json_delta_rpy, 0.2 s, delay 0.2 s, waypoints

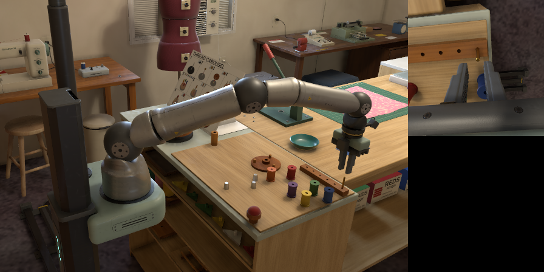R 688 -272 105, 0 0 -100, 0 -100 0, 20. Base. Camera -342 -1039 786, 48 76 -44, 85 -52 3

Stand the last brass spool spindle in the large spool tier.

{"arm": {"position": {"x": 0.9, "y": -0.7, "z": -4.9}, "rotation": {"roll": 0.0, "pitch": 0.1, "yaw": -0.1}}, "base": {"forward": 0.0, "left": -0.4, "turn_left": 0.0}}
